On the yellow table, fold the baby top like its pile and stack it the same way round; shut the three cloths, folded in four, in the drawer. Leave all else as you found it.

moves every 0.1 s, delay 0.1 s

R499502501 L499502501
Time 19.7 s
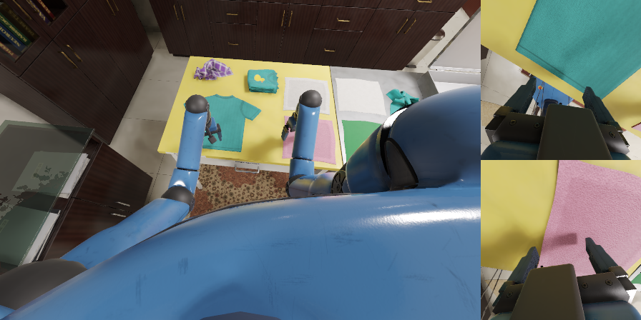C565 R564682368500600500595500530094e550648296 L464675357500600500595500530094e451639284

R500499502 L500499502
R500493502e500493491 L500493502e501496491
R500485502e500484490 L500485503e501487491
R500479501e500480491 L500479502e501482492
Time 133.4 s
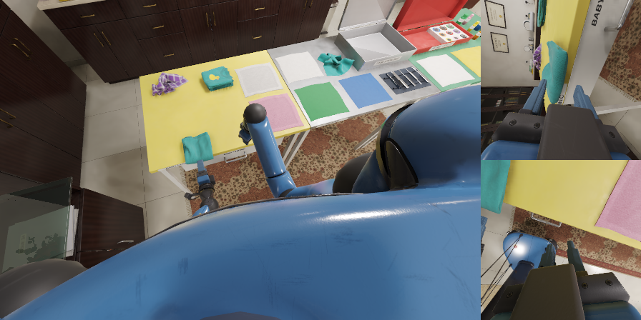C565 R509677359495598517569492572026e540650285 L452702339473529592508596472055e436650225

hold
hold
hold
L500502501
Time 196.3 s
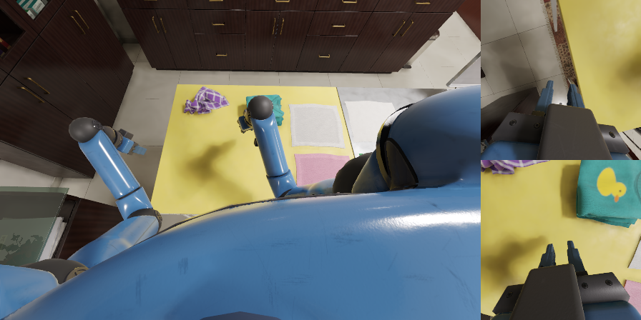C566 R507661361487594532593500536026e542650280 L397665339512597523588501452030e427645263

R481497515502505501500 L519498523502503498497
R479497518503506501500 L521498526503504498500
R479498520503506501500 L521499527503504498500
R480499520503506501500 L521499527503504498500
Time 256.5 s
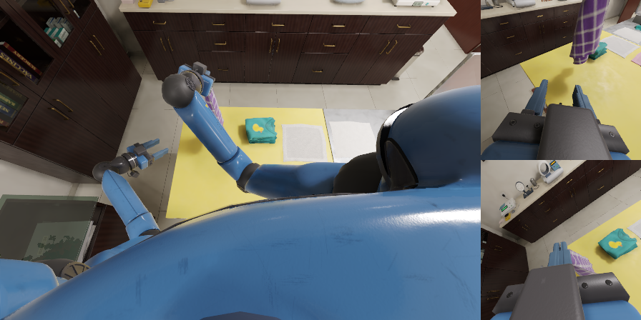C566 R472609382514551585591526469001e509637297 L415675349558544569571515431051e433650247

R504502502502496486500
R504501502502497487500
R503501501501498489500
R502501501501498492500
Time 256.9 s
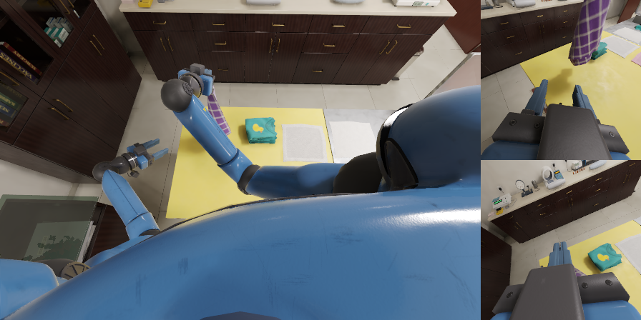C566 R474609383519546587597507475001e509638296 L415675349558544569571515431051e433650247

hold
R501501500500500499500
hold
hold
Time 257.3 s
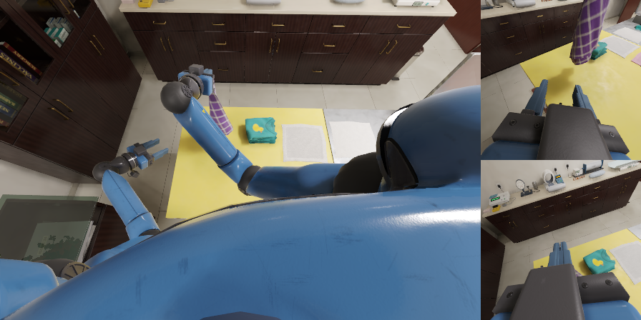C566 R475609383521544587597500476001e510638295 L415675349558544569571515431051e433650247

hold
hold
hold
hold
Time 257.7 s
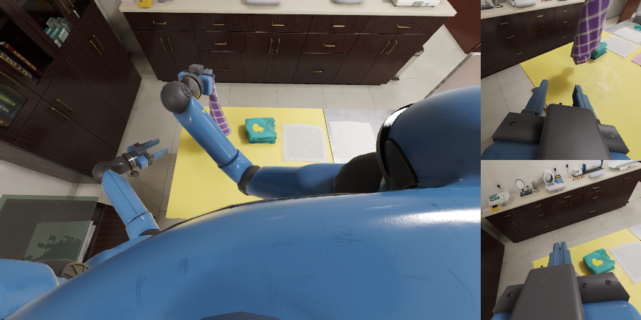C566 R475609383521544587597500476001e510638295 L415675349558544569571515431051e433650247

hold
hold
hold
hold
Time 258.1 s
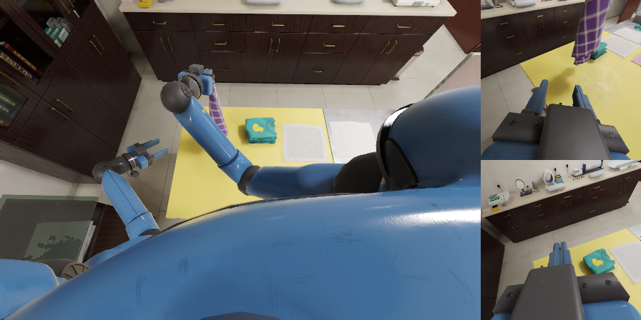C566 R475609383521544587597500476001e510638295 L415675349558544569571515431051e433650247

hold
hold
hold
hold
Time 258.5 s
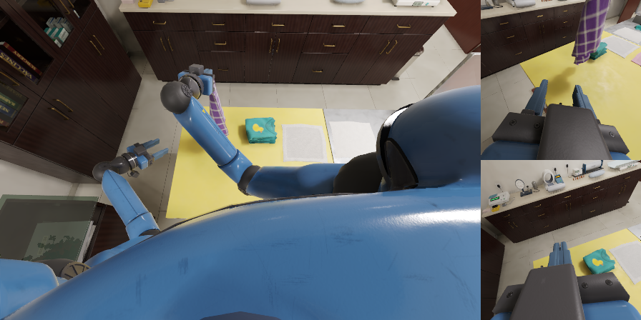C566 R475609383521544587597500476001e510638295 L415675349558544569571515431051e433650247

hold
hold
hold
hold
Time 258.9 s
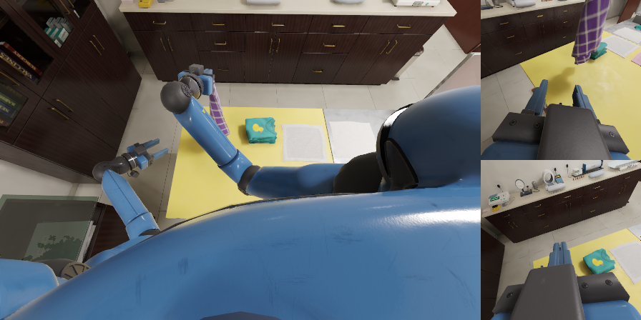C566 R475609383521544587597500476001e510638295 L415675349558544569571515431051e433650247

hold
hold
hold
hold
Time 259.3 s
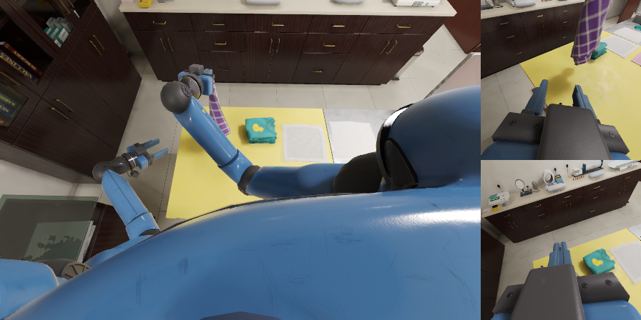C566 R475609383521544587597500476001e510638295 L415675349558544569571515431051e433650247

hold
hold
hold
hold
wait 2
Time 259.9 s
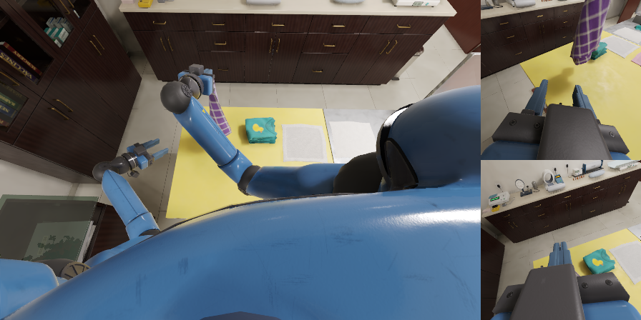C566 R475609383521544587597500476001e510638295 L415675349558544569571515431051e433650247

hold
hold
hold
hold
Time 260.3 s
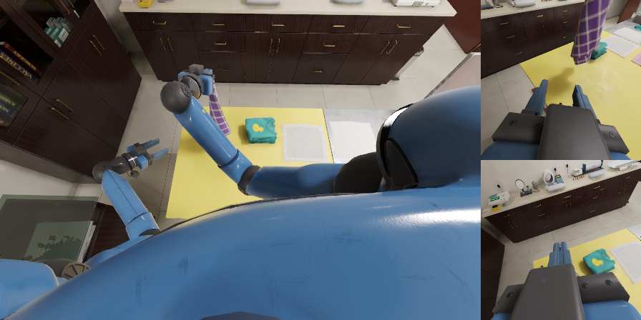C566 R475609383521544587597500476001e510638295 L415675349558544569571515431051e433650247

hold
hold
hold
hold
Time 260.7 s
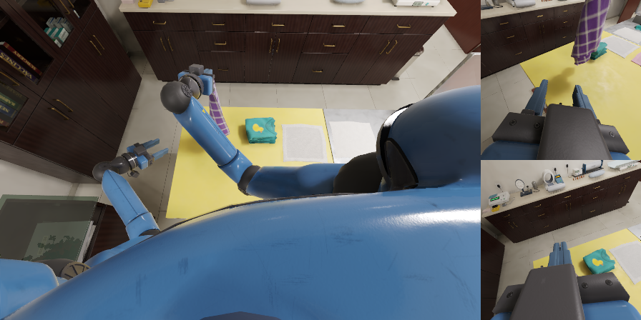C566 R475609383521544587597500476001e510638295 L415675349558544569571515431051e433650247

hold
hold
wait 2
R499501500499501502500 L501500500499499500500
R498501501498502505500 L503500500499498499500
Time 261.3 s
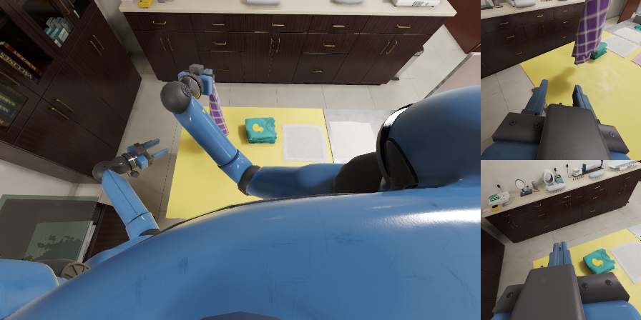C566 R475610383521544587597500476001e510638295 L415674349558544569571515431051e433650247

R498501501498502508500 L505501500499497499500
R497501502498503510500 L507501500499496498497
R497501502497504511500 L507499500500495498500
R496501501496504511500 L508499500500495499500
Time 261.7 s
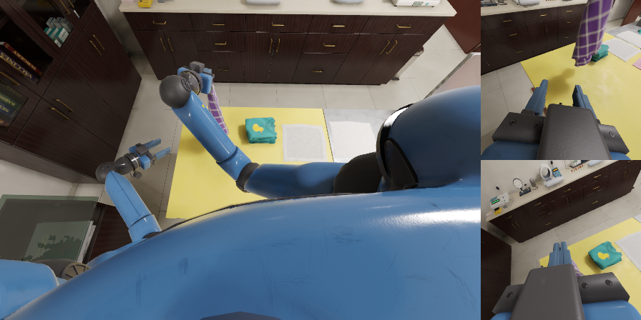C566 R473610384519549585595512472001e508636297 L417674349555544571575512435051e435650245

R496500501497504511500 L508500500499495499500
R496501502497504512500 L507500500499495498500
R496501503497504512500 L508500500499495498500
R496501502496504512500 L508500501499495498500
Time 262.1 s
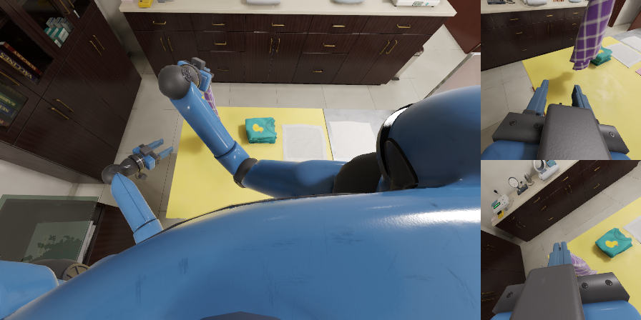C566 R472609385515556581590527465001e507634300 L421673349550543575580510441048e439651241

R496501501496504512500 L508500501499495498500
R497501502497504511500 L508500501499495499500
R497501502497505511500 L508500501499495499500
R496501502497505512500 L508500501499495498497
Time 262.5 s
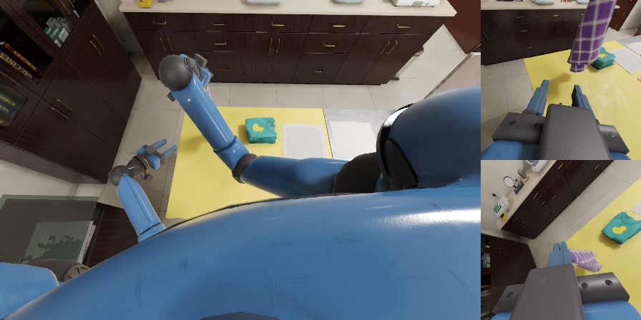C566 R470610386510563577582540458001e506632303 L424673349545544578584507447048e442651238

R496500502497504512500 L508500501499495498500
R496500502497504512500 L508500501499495498500
R497501502497504512500 L508500501499495499500
R497501502496504512500 L508500501499495499500
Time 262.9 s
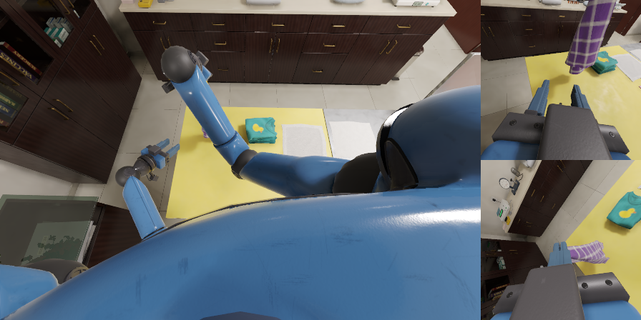C566 R468609387503567574570552450001e505630306 L428673350540544580589503454045e444651234

R496501501496504512500 L508500502499495498500
R496501502497504511500 L508500502499495498500
R497501502497504511500 L509500502500495498500
R497500502496505511500 L509499502500494499497
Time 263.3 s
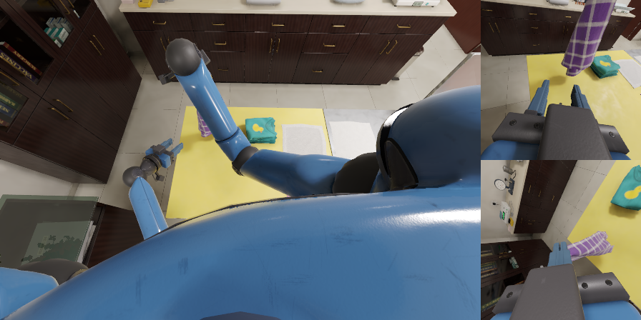C566 R467610388495571570557560444001e506629308 L431672351535544583592501461045e446651231

R497500502496506510500 L508500502499494500500
R497501502495507509500 L508500502500494500500
R497502502494508509500 L508500502500494500500
R496501502494508509500 L509500502500494500500
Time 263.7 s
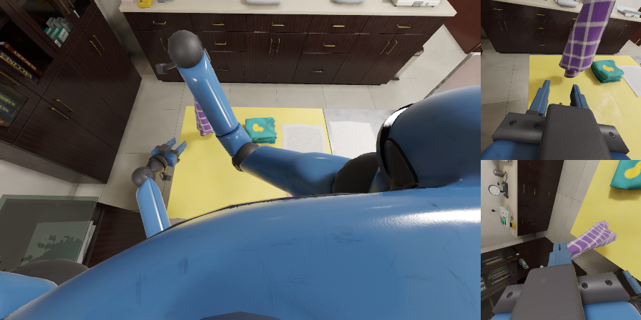C566 R465609389491575566542563434001e506628311 L435672352528544585595500469042e447651227

R496501502494507509500 L509500502500493500500
R497501502494507508500 L508500502500493500496
R498501502495507508500 L509499502500494500500
R497501502495508509500 L509499503501494500500
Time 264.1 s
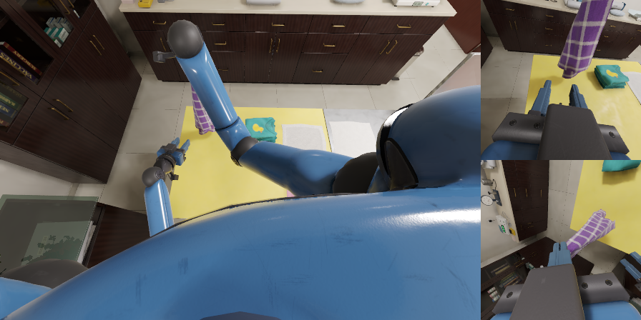C566 R464610390488579560526561425001e505625314 L439671353519545587598500479038e447651224

R497502502494508509500 L509500503500494500500
R497501502494507509500 L509500502500494500500
R497501502495507509500 L509500502500493500500
R497501502495508509500 L509500503500493500496
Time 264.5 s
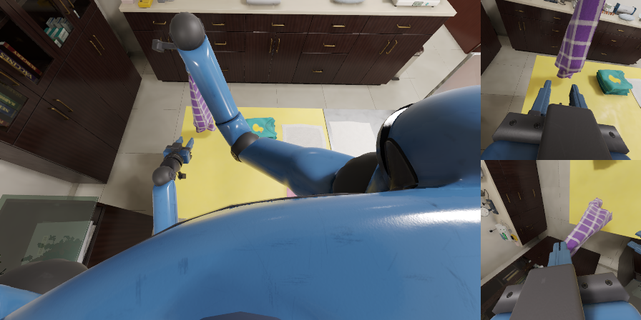C566 R462610391484582555508557418001e505623317 L443671354510544589599500488038e446651222

R497501501494508509500 L509500503500494500500
R497502501494507509500 L509500503500494500495
R497502502494507508500 L510500503500494500500
R497501503494507508500 L510500503500494500500
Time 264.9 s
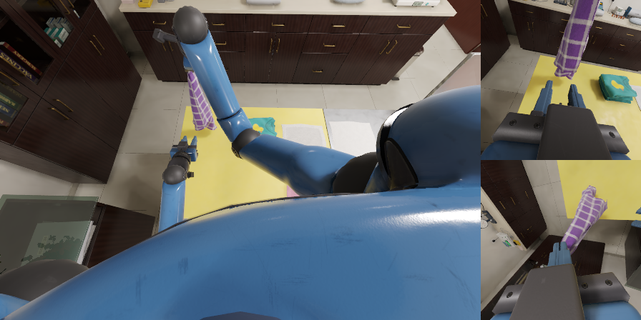C566 R461610392479584550491550414001e506621319 L447670355502544590600500498033e445651223

R497501502495507509500 L510500503500493500500
R497502502495508509500 L510500504500493500500
R498502502494507509500 L509499504500494500500
R498501502495507508500 L508499503500495500497
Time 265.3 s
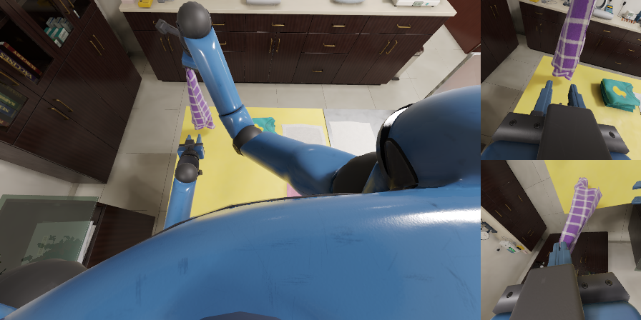C566 R460610393473585546475540412001e507620321 L451669357493544589600500508033e444651225

R498501501496505506500 L507500502500495500500
R498501500497504504500 L505500502
R499501500 L503500501500498500500
L501501500
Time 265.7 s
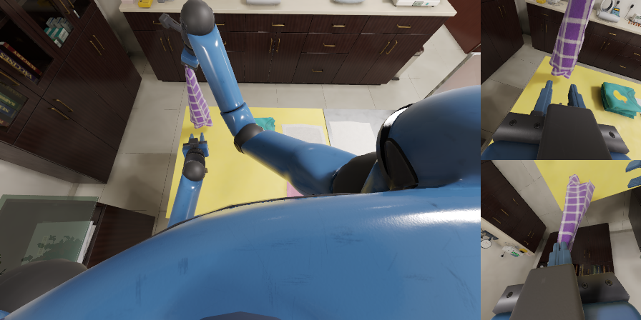C566 R459610393469585543466533412001e508620323 L454669358487544589599500514030e444651228

R500501500500500501500
hold
hold
hold
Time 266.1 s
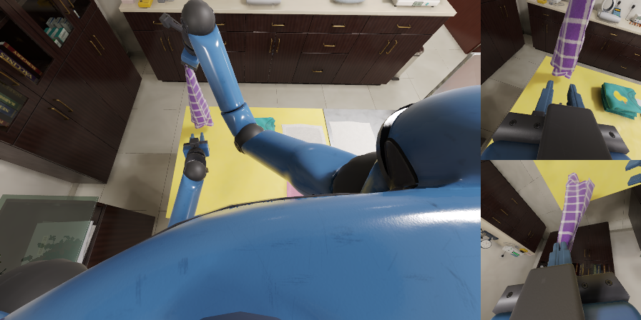C566 R459610393469585543466532412001e508620323 L454669358487544589599500515030e444651228

hold
hold
hold
hold
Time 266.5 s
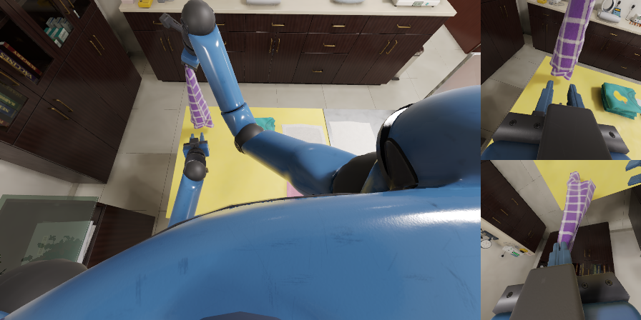C566 R459611393469585543466532412001e508620323 L454669358487544589599500515030e444651228

hold
hold
hold
hold
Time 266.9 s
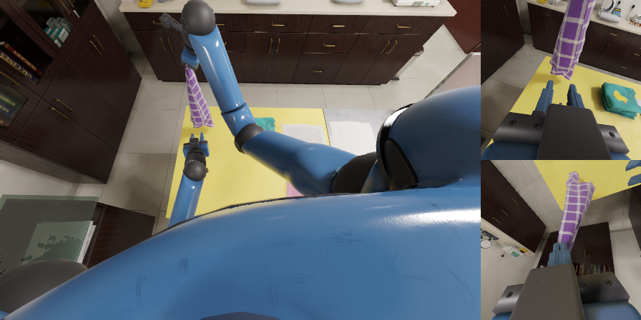C566 R459611393469585543466532412001e508620323 L454669358487544589599500515030e444651228

hold
L505502503501498500500
L509502507501496500505
L514503510501493500500
L516504513501491500509
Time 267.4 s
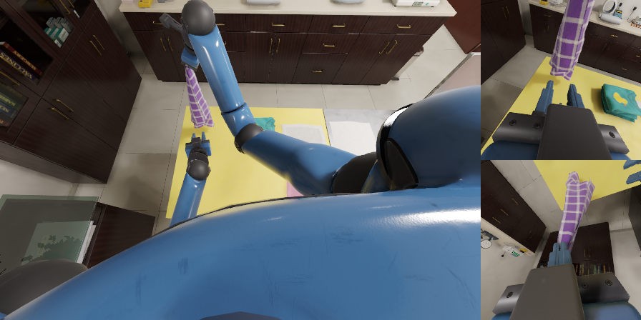C566 R459610393469585543466532412001e509620323 L456669359484544589598500518030e444651230

L516504515502490501500
L514504515502489501506
L511505515502489500500
L508505514502490500504
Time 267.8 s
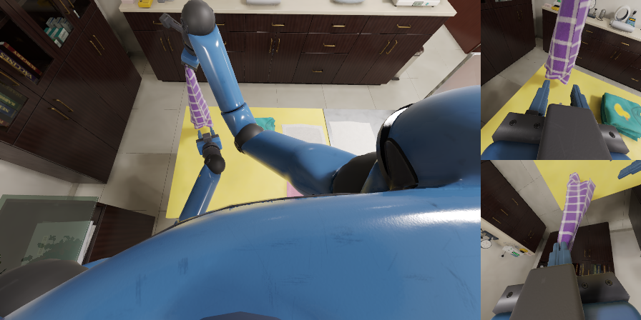C566 R459611393469585543466532412001e508620323 L462671365470541586595500532043e448651241

L504505513502490501500
L502505513502489501500
L498506513501490500500
L495506512500492500500
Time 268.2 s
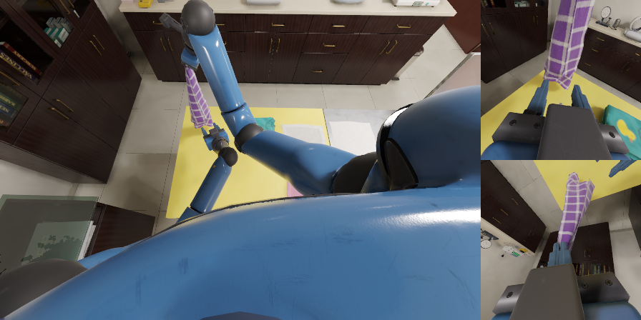C566 R459610393469585543466532412001e508620323 L465672371456538582588500547047e454649252

L492507512500494500500
L490508513500495500500
L488508513500496500500
L488507512500497500500
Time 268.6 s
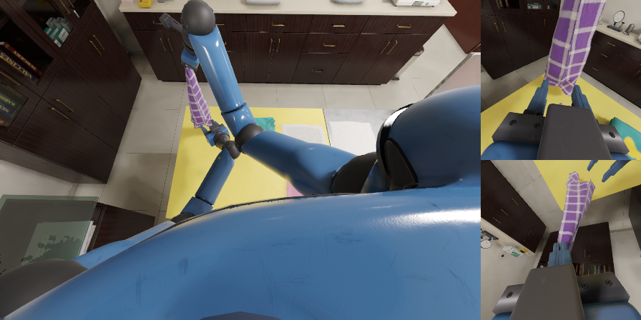C566 R459611393469585543466532412001e508620323 L461675377448537577583500556047e458646260

L489506512500498500500
L490506511
L492505509
L494504505
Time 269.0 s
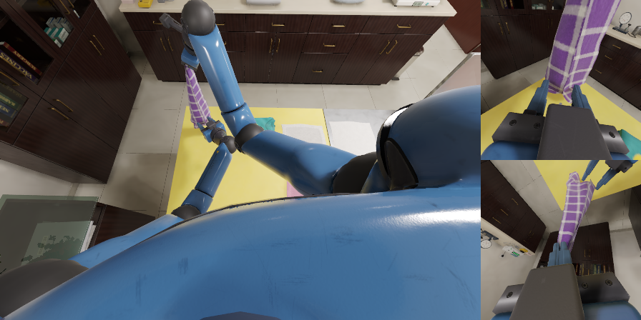C566 R459611393469585543466532412001e508620323 L457677383445537575581500559047e458645265

L497502503
R500500499
hold
hold
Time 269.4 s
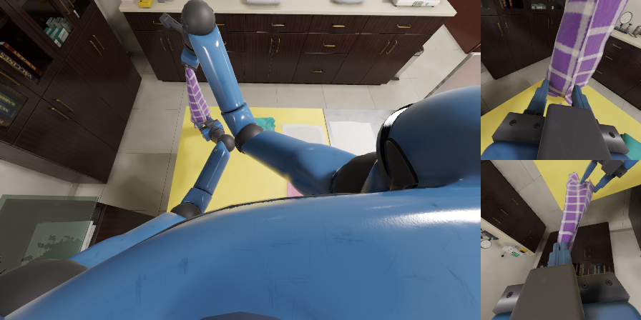C566 R459610393469585543466532412001e508620323 L455678384445537575581500559047e458644267

L499501498500500500487
L497501497500500500473
L495501496
L495501496500500500462
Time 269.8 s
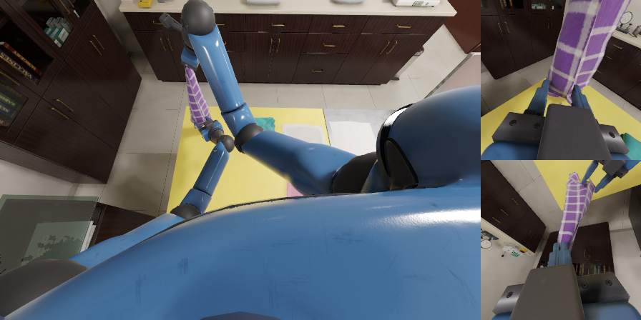C566 R459610393469585543466532412001e508620323 L454678383445538575581500559038e458644266

L496501496
L497501496
hold
hold
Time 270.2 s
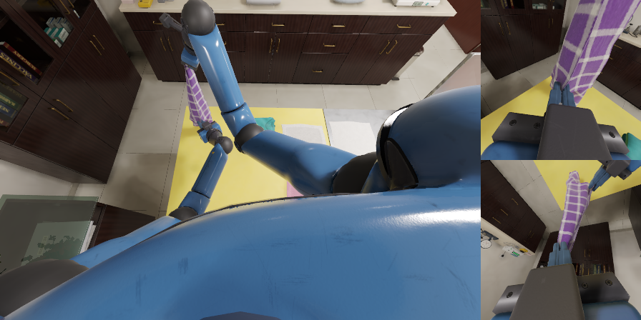C566 R459610393469585543466532412001e508620323 L452678382446538575581500559006e457645264

L500501500500500500495
hold
L499501499
hold
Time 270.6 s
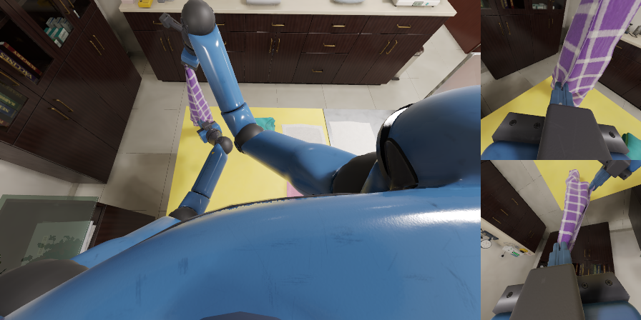C566 R459610393469585543466532412001e508620323 L452678382446538575581500559002e456646264

hold
hold
hold
hold
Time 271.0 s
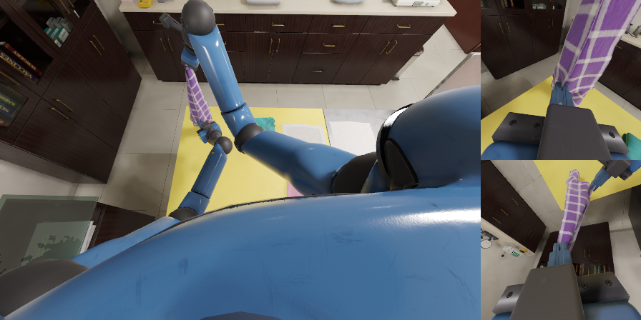C566 R459610393469585543466532412001e508620323 L452678382446538575581500559002e456646263

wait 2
R501501499500500499500 L499501499500502500500
R502501499501499499500 L498500497499505499500
R502501499501499499500 L496500495498507499500
R503501498501498498500 L495499494498509499500
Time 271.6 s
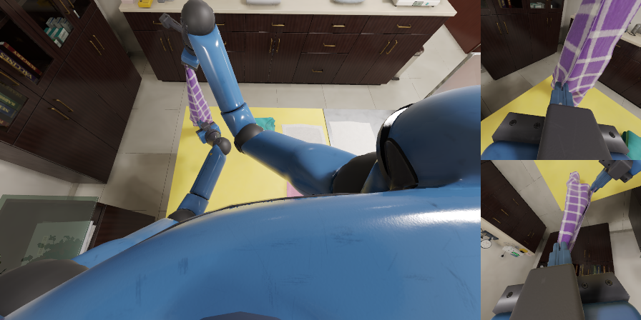C566 R459610393469585543467533412001e508620322 L451678381448539576583500556002e455646261

R503501497502498498500 L495499493498511499500
R503501498502498498500 L494498493498512499500
R504501498502498498500 L493497493498512500500
R505501498502498498500 L493496494499512500500
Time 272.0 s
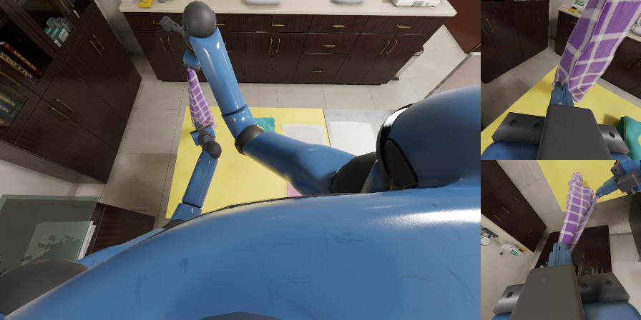C566 R460611392470585544470536412001e509621322 L449677378461542582591500542002e450649253

R505502497502498498500 L493496494498512499500
R504502497502498498500 L492496494498511499500
R504501497502498498500 L492496495498511499500
R505501497502498498500 L491495495498512500500
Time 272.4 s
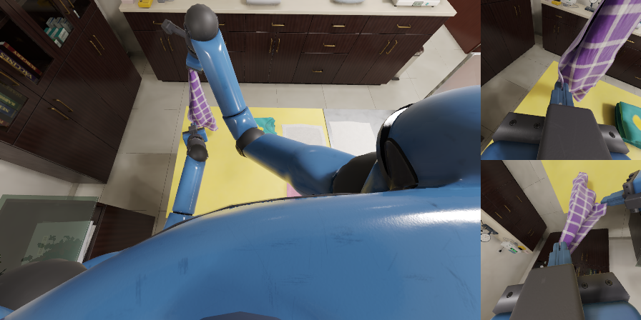C566 R462611391472584546474540412001e509622321 L446675375477545586597500526002e447651246

R505502497502498499500 L490495495498512501500
R505502497502498499500 L490494496498511502500
R506502497503497498500 L490493496497511503500
R507502496503497498500 L489492496497511503500
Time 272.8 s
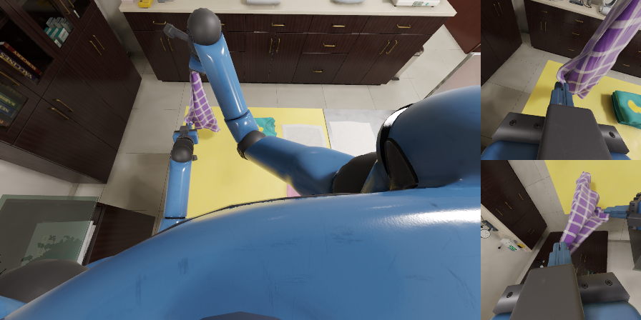C566 R464611390472583548478543412001e511624319 L441672374491547588600502509002e445651242

R507502495503498498500 L488491496497511504500
R507501495503498498500 L488490496498511504500
R507502495503497498500 L487489496498511503500
R507502495503497498500 L487488496497511503500
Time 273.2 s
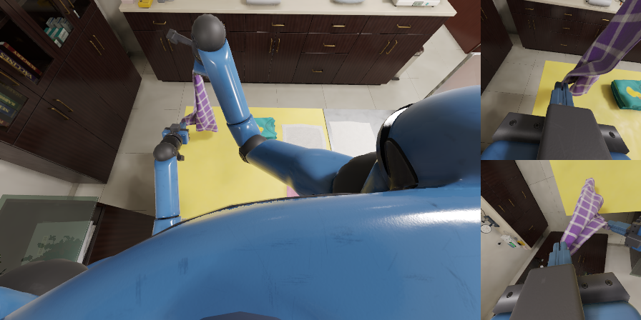C566 R467611388473582551483548414001e512627317 L436668372503551586599507492002e444651243

R507502496503497498500 L487487496497512504500
R508503496503498498500 L487486496498512504500
R508503495503498498500 L487487496498511504500
R507502495503497498500 L487487496497511503500
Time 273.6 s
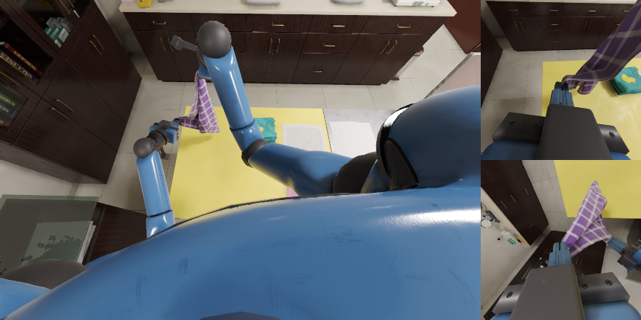C566 R471612386473580553488552416001e514630315 L430661370515554583596511475002e441650246

R506502495503497498500 L488486496497511503500
R505502496503497498500 L489486496498511504500
R505503497503497498500 L490487497498511504500
R505503497503498498500 L490487497497511503500
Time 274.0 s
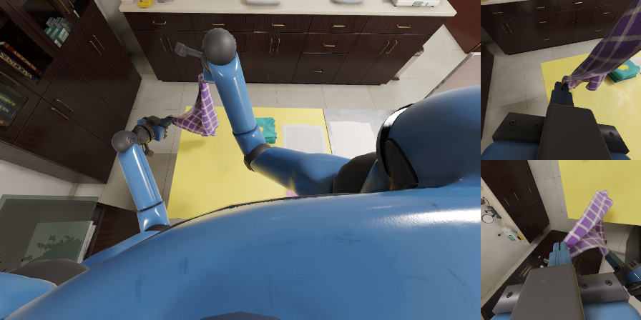C566 R473613384473578556493556418001e516632312 L425655368526558577590515459002e437649253

R504503497502498498500 L491488497498509505500
R503503497502497499500 L492488497499506508500
R504503498502497499500 L493488496500504511500
R504503497503498499500 L493488496500503512500
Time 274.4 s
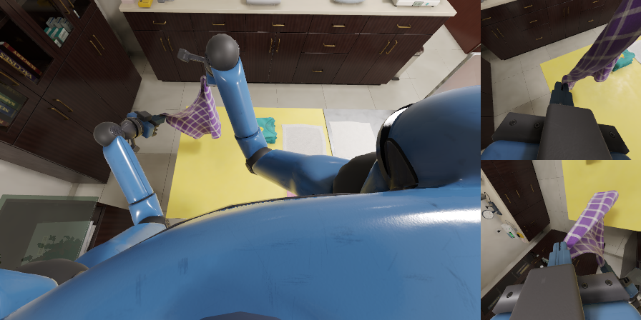C566 R475614383473577557498559419001e518634310 L421649367530563572582521447002e433647259

R503503497503498499500 L494488496500503511500
R503503497502497499500 L494488496500504511500
R503503498502497499500 L493488496500504511500
R502504498502498499500 L493487496500503511500
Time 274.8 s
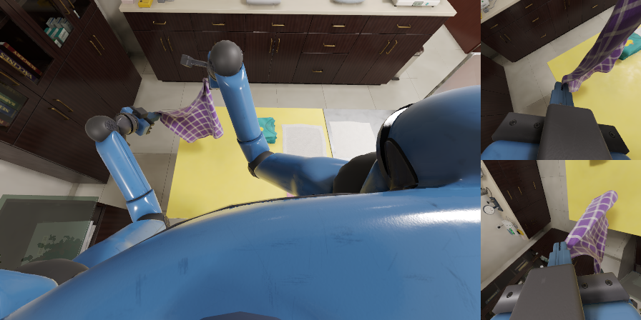C566 R477615382472576559502562422001e519636308 L418643365523567571574535443002e432646261

R502504498502498499500 L494488496501503511500
R503504498502497499500 L495488496501504512500
R503504498502497499500 L495488496500504512500
R503504498502498499500 L495487496500503511500
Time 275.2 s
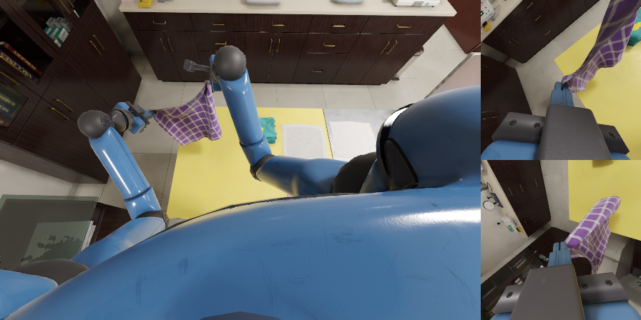C566 R478616381471574560506564424001e521638306 L415638363515570570564548440002e432645263

R503505498502498499500 L495487496501503511500
R502505498502497499500 L496488495500503511500
R501505499503497499500 L496488495500503511500
R502505499503498499500 L496487496500504511500
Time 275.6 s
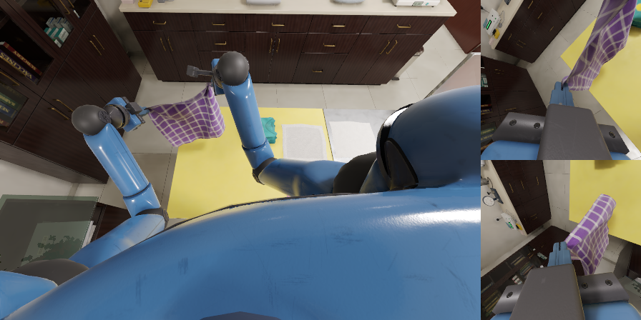C566 R479617380469573561510566426001e523639304 L413631362506571570552558437002e432645265

R502505498502498499500 L497487496501504512500
R501505499502498499500 L498487496501503512500
R501505500502498499500 L498488496500503511500
R501505499502497499500 L498489496500503510500
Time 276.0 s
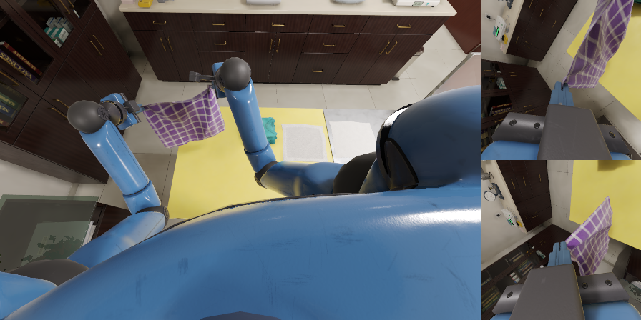C566 R479619380468571563513569429001e525641301 L411625360497571571538566435002e432644267

R501504499 L499491497500502508500
R500503500501499500500 L500494498500502505500
R500502500 L500497499500501503500
hold
